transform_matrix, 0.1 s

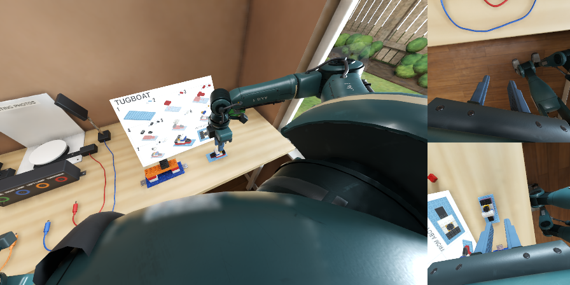R 363 -284 894, 0 0 -100, -97 26 0, 23. L 295 299 869, 0 -2 -100, -52 -85 2, 38. Base. Head -38 51. Camera 90 -47 1352, 50 -39 -77, -61 -79 0
right matrix: -0.255 -0.967 -0.005 0.363 -0.967 0.255 -0.003 -0.284 0.004 0.004 -1.000 0.894; gripper: 0.023
left matrix: 0.854 -0.521 -0.004 0.295 -0.521 -0.853 -0.016 0.299 0.005 0.015 -1.000 0.869; gripper: 0.038
base: 0.000 0.000 0.000
head: -0.658 0.882

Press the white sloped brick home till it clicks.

right matrix: -0.255 -0.967 -0.010 0.340 -0.967 0.255 0.000 -0.282 0.003 0.010 -1.000 0.902; gripper: 0.059
